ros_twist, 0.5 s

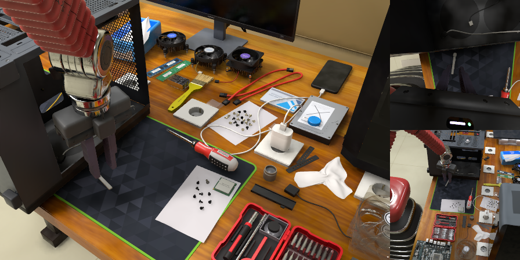R 423 252 46, 2 9 -100, 97 -23 0, 27. Camera 94 -209 600, 62 44 -65, 57 -82 -1

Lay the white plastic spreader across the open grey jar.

twist: {linear: {x: -0.002, y: 0.013, z: -0.016}, angular: {x: 0.00, y: -0.01, z: 0.02}}
gripper: {position: 0.027}
